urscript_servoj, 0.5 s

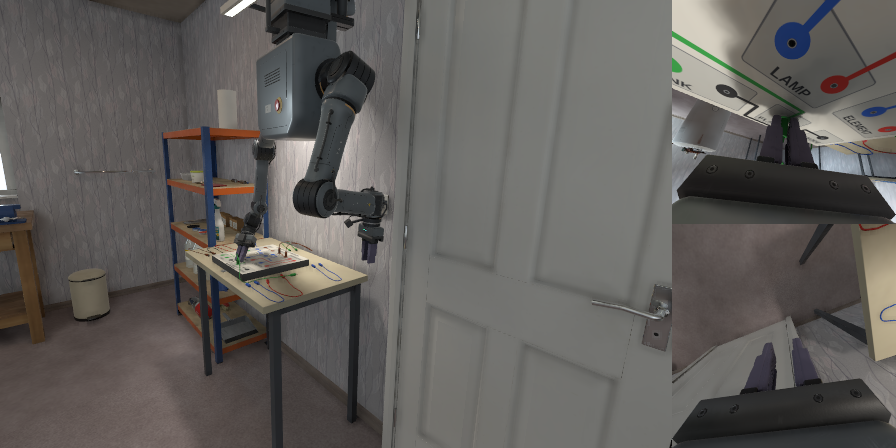R joints -27 9 -20 115 -25 -88 49, 218 -118 989, -4 3 -100, 4 100 3, 25. L joints 9 62 -104 58 -24 30 -50, -80 508 856, -45 -40 -80, 66 -75 0, 11. Torso joints 716. Base. Camera -493 -1053 1355, 51 84 -20, 85 -52 2
servoj([-0.4738, 0.1540, -0.3538, 2.0157, -0.4333, -1.5435, 0.8545]) # right
rq_move(186) # right
servoj([0.1568, 1.0741, -1.8196, 1.0122, -0.4209, 0.5268, -0.8756]) # left
rq_move(225) # left
set_torso([0.716])
set_base([0.000, 0.000, 0.0000])

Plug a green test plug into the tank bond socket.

servoj([-0.4719, 0.1547, -0.3565, 2.0133, -0.4326, -1.5421, 0.8563]) # right
servoj([0.1908, 1.1659, -1.8174, 1.1263, -0.4524, 0.5010, -0.8896]) # left
rq_move(187) # left
